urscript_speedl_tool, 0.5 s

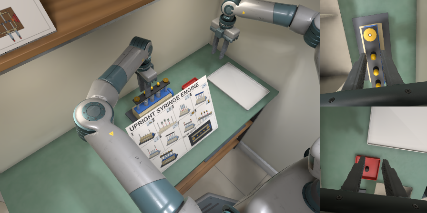R 287 758 830, 0 100 0, 64 0 -77, 38. L -71 797 620, 0 100 0, -65 0 76, 32. Base. Camera 977, 0 83 56, 100 0 0

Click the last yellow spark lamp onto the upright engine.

speedl(in_tool([0.000, 0.001, 0.000, 0.00, 0.00, 0.00]), a=5) # right
rq_move(179) # right
speedl(in_tool([0.061, -0.006, -0.106, 0.00, 0.00, 0.00]), a=5) # left
rq_move(191) # left
set_base([0.000, 0.000, 0.000])
